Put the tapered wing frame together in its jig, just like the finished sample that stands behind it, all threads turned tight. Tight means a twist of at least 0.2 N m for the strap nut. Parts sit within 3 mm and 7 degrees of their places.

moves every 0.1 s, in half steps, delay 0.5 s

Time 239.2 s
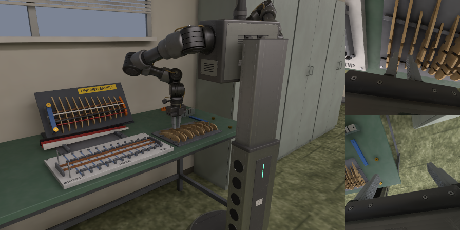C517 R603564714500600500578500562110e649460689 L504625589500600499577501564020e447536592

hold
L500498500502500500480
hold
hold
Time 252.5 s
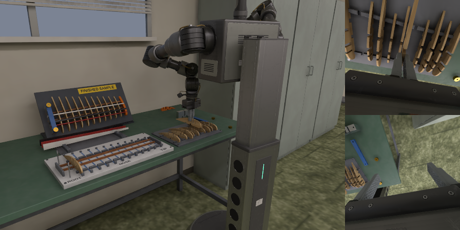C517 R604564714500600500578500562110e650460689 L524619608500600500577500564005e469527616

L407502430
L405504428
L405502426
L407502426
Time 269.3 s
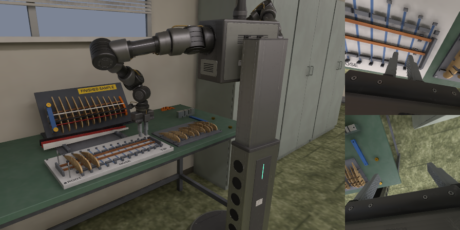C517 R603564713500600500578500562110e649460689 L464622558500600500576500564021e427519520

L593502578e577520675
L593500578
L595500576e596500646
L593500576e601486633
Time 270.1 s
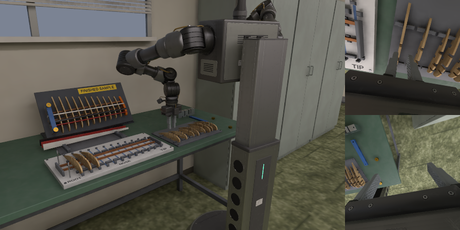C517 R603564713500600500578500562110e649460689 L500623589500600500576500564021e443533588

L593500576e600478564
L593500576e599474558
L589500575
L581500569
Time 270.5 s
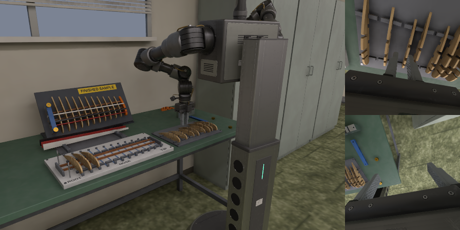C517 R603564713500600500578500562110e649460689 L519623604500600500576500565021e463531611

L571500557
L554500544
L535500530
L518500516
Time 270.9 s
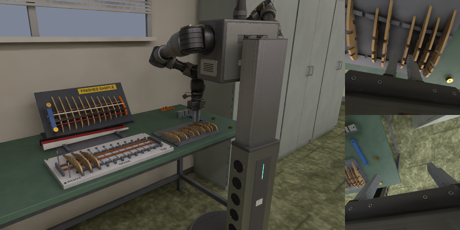C517 R603564713500600500578500562110e649460689 L537623619500600500576500564021e483528624

L507500507
hold
hold
hold
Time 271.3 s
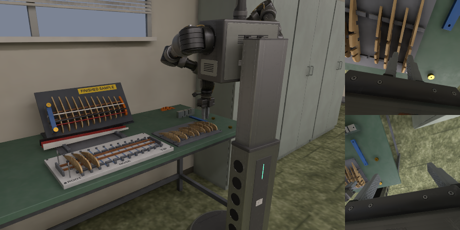C517 R603564714500600500578500562110e649460689 L552624631500600499576500564021e497528629

L500512496
L503526494
L503538494
L502540496
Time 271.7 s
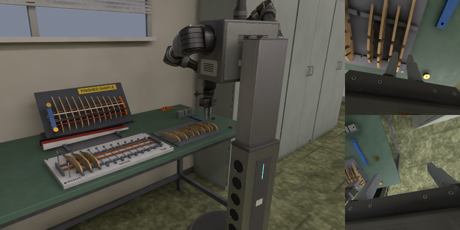C517 R603564713500600500578500562110e650460689 L554624633500600500577500564021e500528629

L502534498
L500524498
L498514500
hold
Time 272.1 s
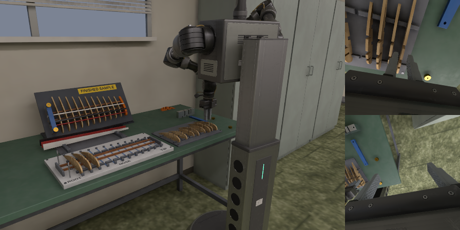C517 R603564713500600500578500562110e650460689 L554627632500600500576500564021e500530629

hold
L500500498500500500479
hold
hold
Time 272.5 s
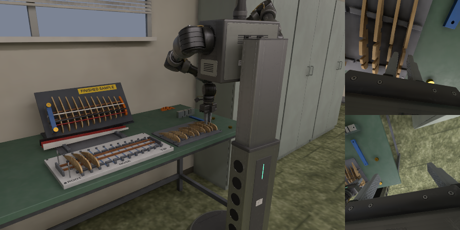C517 R603564713500600500578500562110e650460689 L555633632500600500577500564021e502535628

hold
L500498500
hold
hold
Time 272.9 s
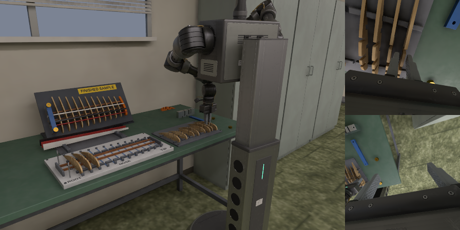C517 R603564713500600500578500562110e650460689 L554634632500600500576500564010e501535627

hold
L500488500
L500472500
L496448498
L485436490e481450510
L457444471e454454501
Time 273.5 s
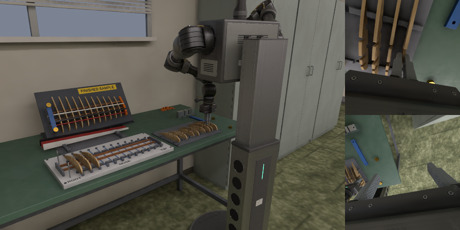C517 R603564713500600500578500562110e650460689 L555633632500600500576500564005e501535627

L425466450e425470486
L406486438500500500500
L400496434
L402500432
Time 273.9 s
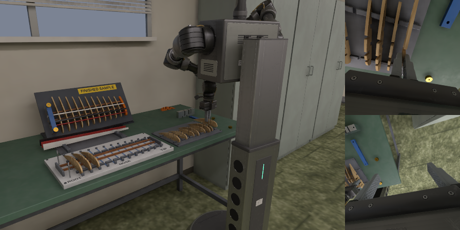C517 R603564713500600500578500562110e650460689 L554626632500600500576500564005e500532628

L405502430
L406502432
L407502430
L407500430e407494428
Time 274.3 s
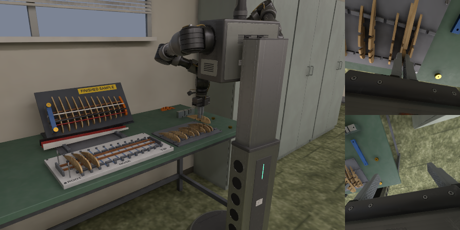C517 R603564713500600500578500562110e650460689 L540620622500600500576499564005e488525627

L407500428e406494416
L407500430e405492402
L407502428e405492386
L411502429e405502362
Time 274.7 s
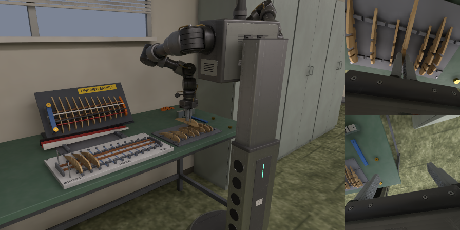C517 R603564713500600500578500562110e650460689 L521620609500600500576500564005e468526616

L409502424e414508336
L407502424
L407502424
L411502425
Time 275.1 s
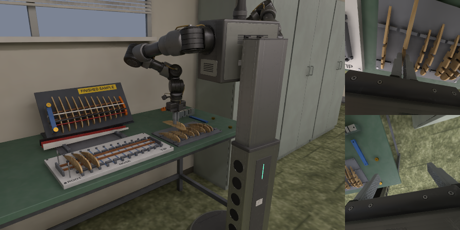C517 R603564713500600500578500562110e650460689 L502620595500600500576500564005e449525600

L413502425
L413502423
L411502423
L412502421
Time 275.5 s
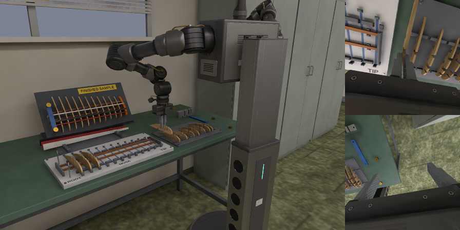C517 R603564713500600500578500562110e650460689 L484621580500600500576500564005e431525569

L412500421
L416500421498500500500
L416502421
L416502421
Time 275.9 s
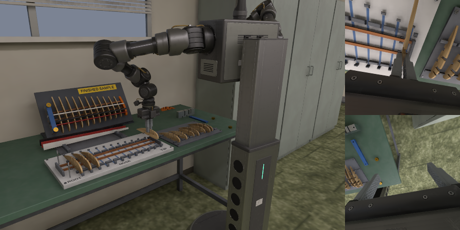C517 R603564713500600500578500562110e650460689 L466621565500600500576500565005e426520534

L416502421
L416502419
L416502417
Re500500500 L418502419e527492456
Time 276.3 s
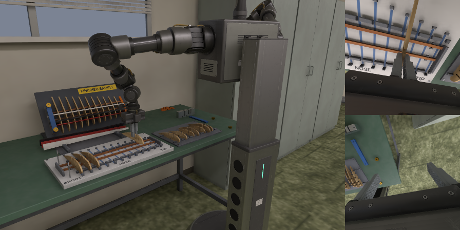C517 R603564713500600500578500562110e650460689 L448621550500600500576500565005e430513507

L423504422
L436512437
L451522449
L471526471
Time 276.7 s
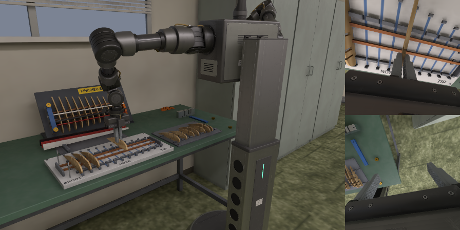C517 R603564713500600500578500562110e650460689 L431622534500600500576500564005e437509493

L489524489
L498514500
hold
hold
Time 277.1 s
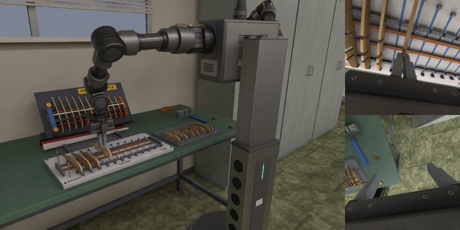C517 R603564713500600500578500562110e650460689 L417624519500600500577500564005e441507486

hold
L502504500
L502508500
L502512500
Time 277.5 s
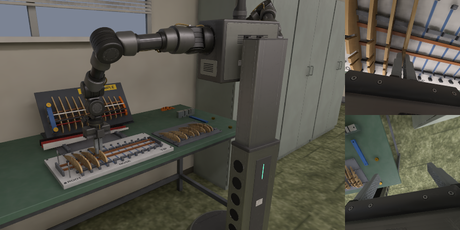C517 R603564713500600500578500562110e650460689 L414628517500600500577500564005e439508489

L500512500
L500512500
L500510500
hold
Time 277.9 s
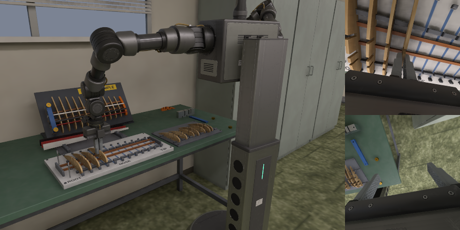C517 R603564713500600500578500562110e650460689 L415628517500600500577500564005e439508489

L502504500
hold
L500502500500500498500
hold
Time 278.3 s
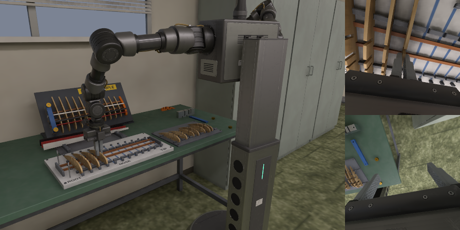C517 R603564713500600500578500562110e650460689 L415631517500600500577500564005e438509491

hold
hold
L500502500498500500513
hold
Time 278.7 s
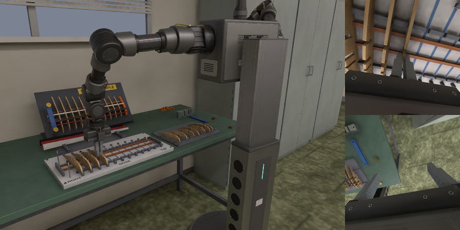C517 R603564713500600500578500562110e650460689 L415631517499600500576501564005e438509491

hold
hold
hold
hold
L502492500
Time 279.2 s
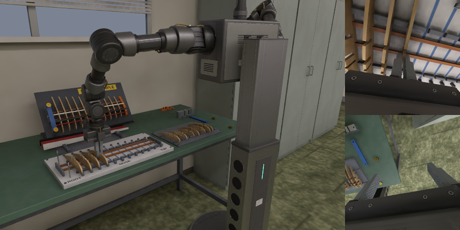C517 R603564713500600500578500562110e650460689 L415631517500600500576500564005e438509491

L500480500
L506466505
L513454511
L535458528500500500503
L561478550
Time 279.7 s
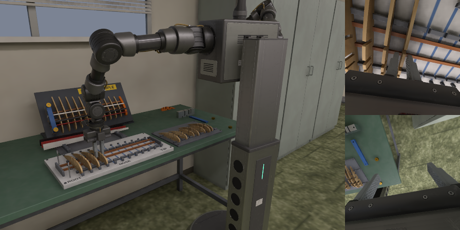C517 R603564713500600500578500562110e650460689 L415631517500600500576500564018e437510492

L581494569
L591502578
L591502578
L591502578
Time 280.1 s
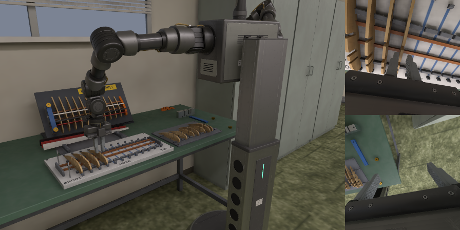C517 R603564713500600500578500562110e650460689 L416625518500600500576500564018e440508487

L591500576
L591500576502502500500
L591502576
L591502578
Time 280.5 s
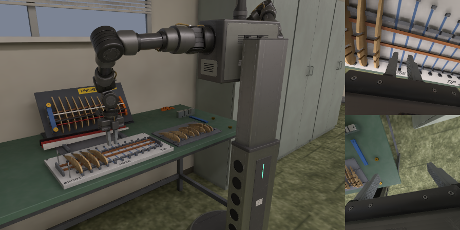C517 R603564713500600500578500562110e650460689 L430622530500600500576500565021e439508489

L591502578
L589500577e476544638
L591500578e486544659
L591500578
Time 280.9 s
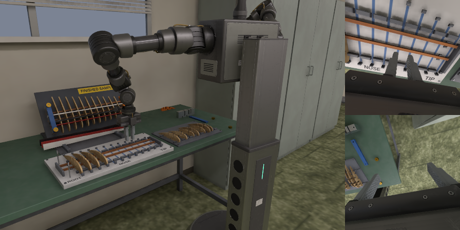C517 R603564713500600500578500562110e649460689 L448623545500600500576500564021e433512501

L591500576
L591500578
L591500576
L593502578e571524676
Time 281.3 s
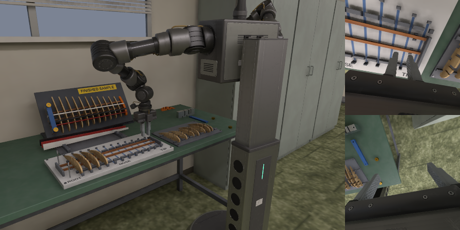C517 R603564713500600500578500562110e649460689 L467623560500600500577500564021e427521525

L591502576e582516661
L591500576e590510644
L593500576e597498632
L591500576e600482623
